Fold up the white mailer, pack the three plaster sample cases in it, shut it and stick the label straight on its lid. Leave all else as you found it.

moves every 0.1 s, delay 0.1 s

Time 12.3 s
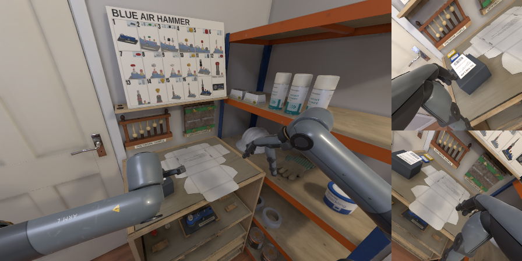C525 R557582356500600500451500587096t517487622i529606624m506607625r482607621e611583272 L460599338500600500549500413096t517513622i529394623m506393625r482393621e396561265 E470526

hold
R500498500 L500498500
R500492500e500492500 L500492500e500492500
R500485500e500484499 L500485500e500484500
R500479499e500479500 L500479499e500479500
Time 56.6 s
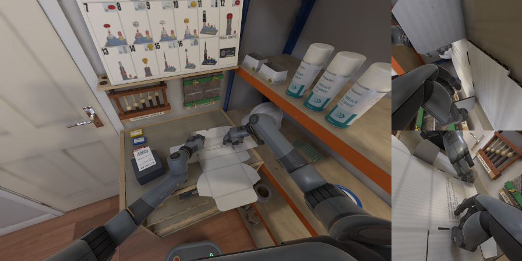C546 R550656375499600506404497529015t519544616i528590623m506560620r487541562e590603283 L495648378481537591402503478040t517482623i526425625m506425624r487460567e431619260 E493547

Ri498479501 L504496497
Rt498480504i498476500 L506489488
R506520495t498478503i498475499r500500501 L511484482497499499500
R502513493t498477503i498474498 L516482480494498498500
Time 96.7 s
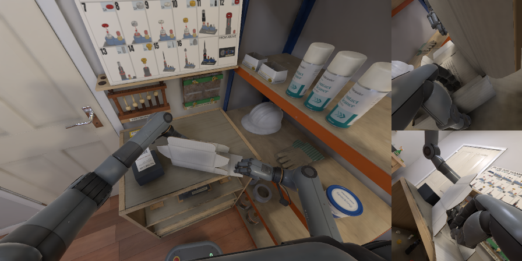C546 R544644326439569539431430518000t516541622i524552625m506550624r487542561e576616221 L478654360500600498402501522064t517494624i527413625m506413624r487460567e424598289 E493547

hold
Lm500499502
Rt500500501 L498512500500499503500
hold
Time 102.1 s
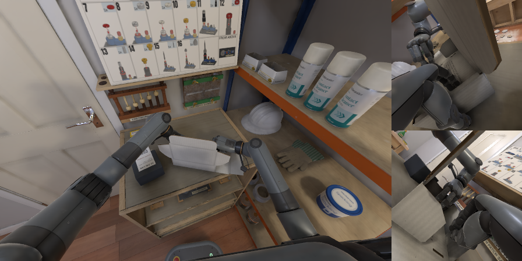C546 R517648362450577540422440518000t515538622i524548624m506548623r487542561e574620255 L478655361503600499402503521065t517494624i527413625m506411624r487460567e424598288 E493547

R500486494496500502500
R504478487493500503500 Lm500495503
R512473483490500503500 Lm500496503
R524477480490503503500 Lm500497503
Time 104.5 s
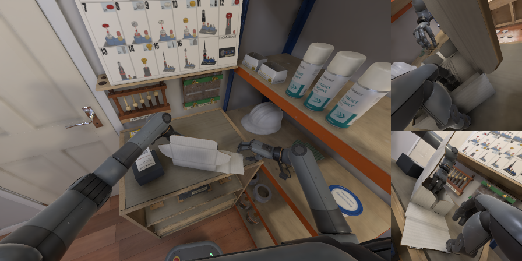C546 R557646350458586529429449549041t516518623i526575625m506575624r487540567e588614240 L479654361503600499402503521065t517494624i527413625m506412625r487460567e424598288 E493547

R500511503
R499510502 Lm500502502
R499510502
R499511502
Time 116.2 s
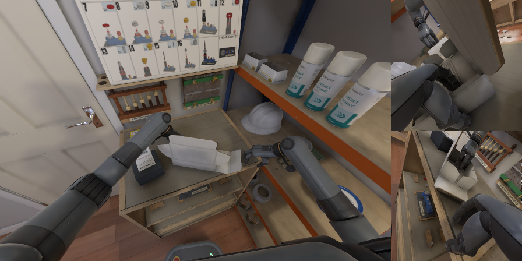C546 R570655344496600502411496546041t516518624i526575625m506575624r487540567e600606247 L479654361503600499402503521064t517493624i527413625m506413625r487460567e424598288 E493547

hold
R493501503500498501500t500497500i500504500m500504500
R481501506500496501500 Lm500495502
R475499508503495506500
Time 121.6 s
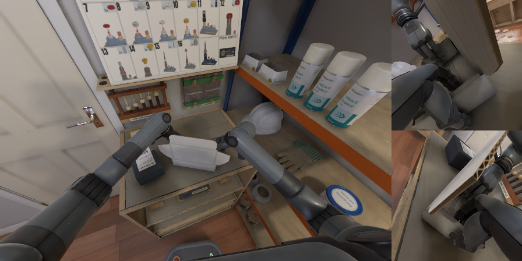C546 R523649352510599513402507518016t517533622i525566624m506565624r487542560e589609270 L479655361503600499402503521064t517493624i527413625m506412625r487460567e424598289 E493547

Rt503517494i499487496m500487494
Lm500496502
Rt503519493i499486495m500486494r500501499
hold
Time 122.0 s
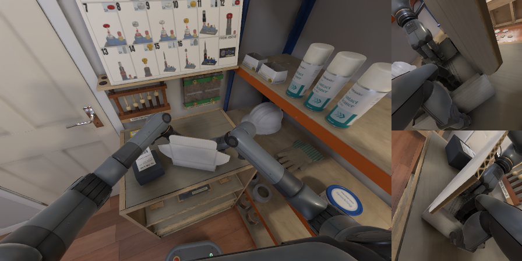C546 R523649352510599513402507518015t517534622i525565624m506565624r487542559e589609270 L479655361503600499402503521064t517493624i527413625m506412625r487460567e424598289 E493547

R501504502t503520493i499485495m500485494r500501499
hold
Rt504522492i499484495m500484493r500500499
R502504502t504523491i499484495m500483493
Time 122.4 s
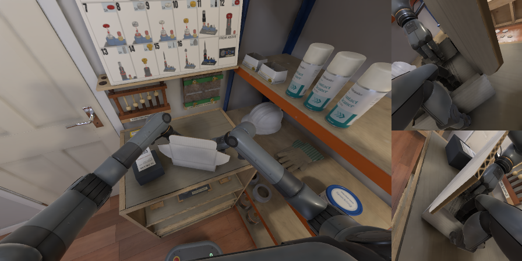C546 R523649352510599513402507518014t517534622i525564624m506564624r486543558e589609270 L479655361503600499402503521064t517493624i527413625m506412625r487460567e424598288 E493547

Lm500496502
hold
hold
hold
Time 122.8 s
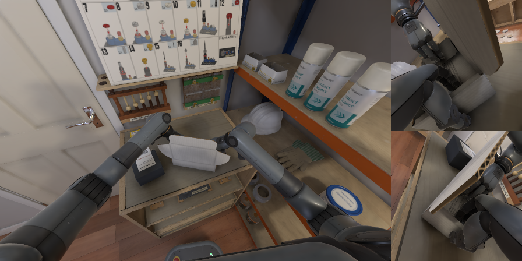C546 R523649352510599513402507518013t517534622i525564624m506563625r486543557e589609270 L479655361503600499402503521064t517493624i527413625m506412624r487460567e424598288 E493547

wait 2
R502505502t504521492m500485492r500500499
R501509503496501499500t503518494i499487496m500486493
R501512503493501497500t503515495i499488496m500487494 Lm500497503
R501515502492500497500t503514496i499490497m500489495
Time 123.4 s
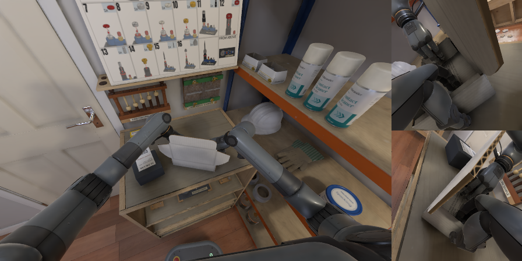C546 R523650352511599510402509519012t517534622i525563624m506562624r486542557e588609271 L478655361503600499402503520064t517493624i527413625m506413624r487460567e424598289 E493547

R502516502493500498500t503513496m500491496
R502515502494500498500i500495498m500495498
R502515501494500498500t502514495i500498499m500498500 Lm500496502
R502516501494501498500t502514496r500500501
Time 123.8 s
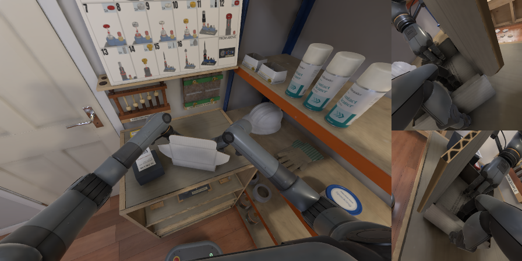C546 R523652353514599503402513517007t517534622i524557622m506557621r486543555e586609276 L479655361503600499402503520064t517493624i527413625m506413625r487460567e424598289 E493547

R502517501494501498500i500499500
R502518501
R503517501496501499500t502513496
R503517501496501499500t502512497i500501501m500501501
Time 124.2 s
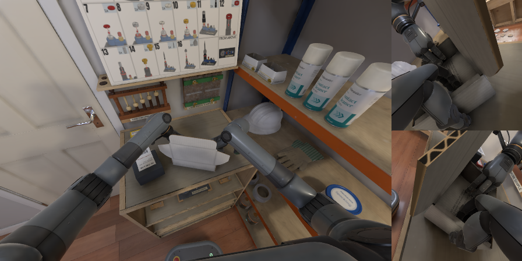C546 R523652353517598500403517517006t517533622i524557622m506556621r486543554e585608278 L479655362503600500402503520064t517493624i527413625m506413625r487460567e424598289 E493547

R502518501495501499500t502510497
Rt501509498i500502501m500502501
R503516500496501501500t501508498
Rt501507498i500502500m500502501
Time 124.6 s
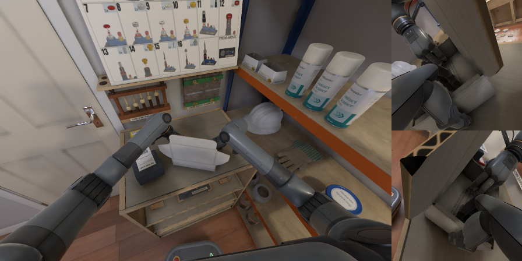C546 R523653353520598500404520517009t517533623i525558623m506557622r486542553e585608279 L479655361503600500402503520064t517493624i527413625m506413625r487460567e424598289 E493547

Rt501506498i500502500
R503514500
Rt501507498
Rt501508498 Lt500504500i500497500m500493502
R503511500t501502500i500504501m500505501r500500504 L498512499t500509500i501491500m500487501
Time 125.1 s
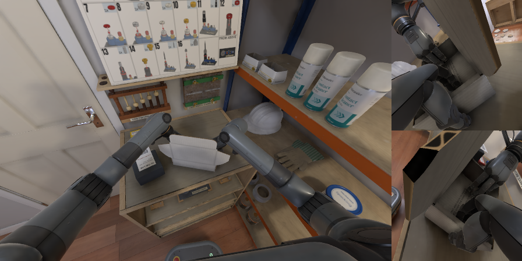C546 R523653353520598500404520517011t517532622i525560623m506559623r486542553e585608279 L479655361503600499402503520064t517493624i527413625m506412625r487460567e424598289 E493547

R503509500t500491501i501512502m500513502r500499507 L499511499t500514500i501486500m500479500
R503507500t500485501i501516501m500517501r500498512 L500510499t500512500i501491501m500476500
R504505500t500485501 L501508498i500495500m500476499
Rt500491500m500507500r500499510 L503508498i500499500m500478499
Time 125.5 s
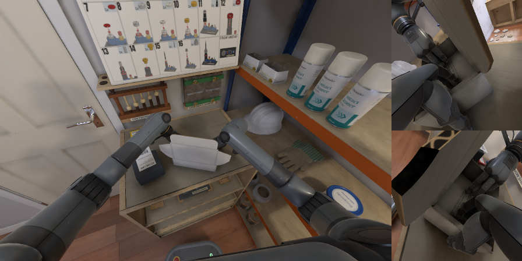C546 R523653352520598498404520517035t517522624i526573625m506573624r487541559e586608278 L479654361503600499402503520092t517508623i529399625m506400625r487459567e425598288 E493547

R505503501r500500506 L502503500m500487498
Rr500500506 L500489500m500495499
R501500500r500500506 L499473501i500499500m500503500r500501500
R499499500 L497458502m500512502
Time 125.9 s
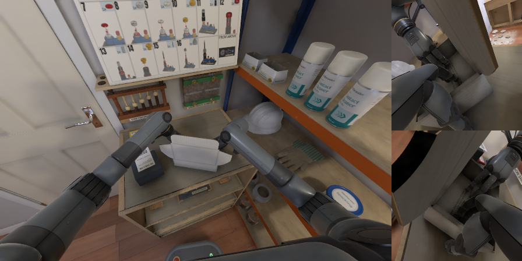C546 R523653351519598496403520517044t517516623i526577624m506577624r487541568e585608277 L478651360500600498402501521096t517508623i529399625m506384623r487460567e423598287 E493547

R499495500r500500499 L493455503500499500500m500513502
R500486499r500500497 L476465509499496500500
R500475500r500499496 L457480515498493501500
R500466501 L446492517498490500500m500502500
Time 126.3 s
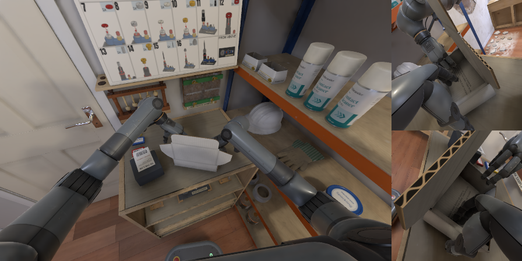C546 R523649351519598496403519517044t517516623i526577624m506577624r487541568e585607278 L470635363500600497401500517094t517508623i529398625m506397625r487460567e418594289 E493547

R503461500499503502500 L440500515499487500500
R514463497498510507500 L439505508499485500500
R525468495497517511500 L440509501499483501500
R531474494496521513500 L442512496498481501500
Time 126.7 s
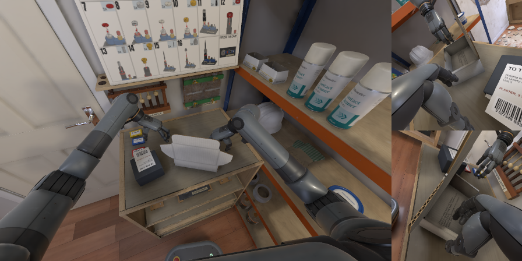C546 R528633350512599493405513527044t517516623i526577624m506577624r487540567e589605277 L445635368501600495400501496094t517508623i529398625m506398625r487460567e410591286 E493547

R531479494496521513500e508508471 L445513493498481501500
R526485495496518511500 L454512494499483501500
R518489497497513508500 L466509495499488500500
R509495499498507504500 L483505498500494500500
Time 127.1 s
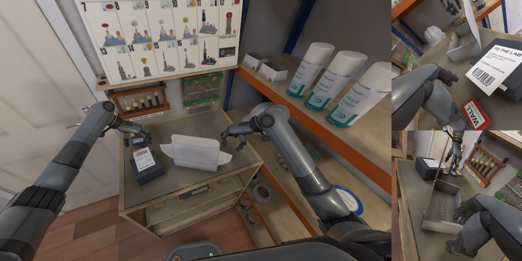C546 R539624348490599488415498553044t517516623i526577624m506577624r487540567e593608266 L422640366501600493405499470094t517508623i529398625m506398625r487460567e400593278 E493547

R503499500
hold
L501500500
R500501500
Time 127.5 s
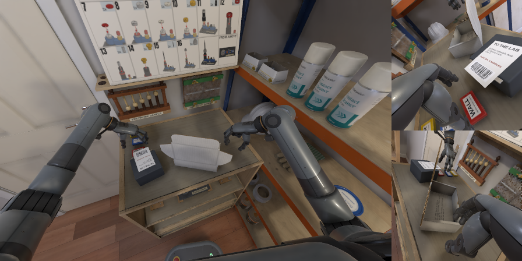C546 R540623348488598487418497557044t517516623i526577624m506577624r487540567e593608264 L420641365502600493406499466094t517508623i529398625m506398625r487460567e398593276 E493547

hold
R499500499
R499499498
hold
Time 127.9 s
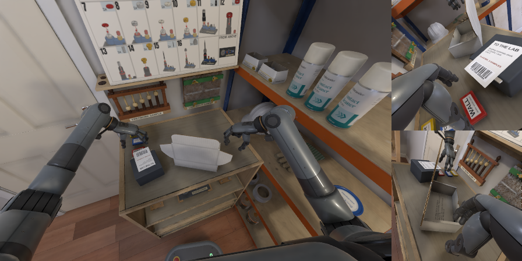C546 R540623347488598487418497557044t517516623i526577624m506577624r487540567e593608264 L420641365502600493406499467094t517508623i529398625m506398625r487460567e399593276 E493547

hold
L500511496500497500500
L501522493501495500500
L501524493502496500500
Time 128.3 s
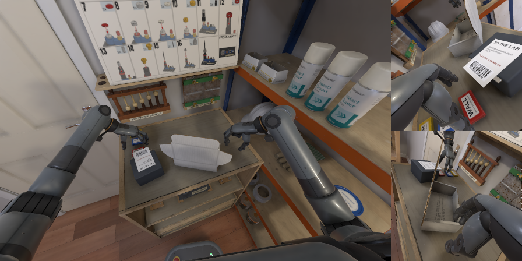C546 R540623347488598487418497557044t517516623i526577624m506577624r487540567e593608263 L420644364502600493407499464094t517508623i529398625m506398625r487460567e398594275 E493547

L500521496
L500520499
L500518500
L500511500
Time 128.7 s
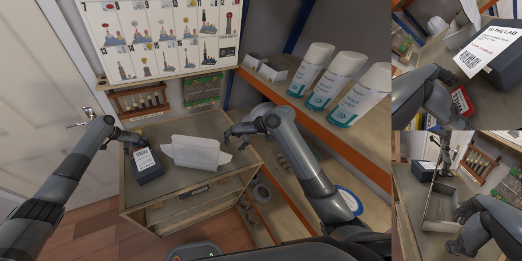C546 R540623347488598487418497556044t517516623i526577624m506577624r487540567e593608264 L420653363502600495408500462094t517508623i529398625m506398625r487460567e400598272 E493547

hold
hold
Lt500493501i500504500m500506500
L500501500t500487501i499510500m500512500
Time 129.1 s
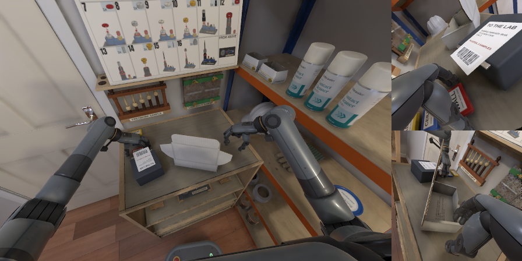C546 R540623347488598487418497556044t517516623i526577624m506577624r487540567e593608264 L420655363502600495408500462094t517508623i529399625m506398625r487460567e400598272 E493547

Lt500487500i499509499m500512500
Lt500491499m500513500
Lt500498499i500505499m500505500
Lt500497500m500505500
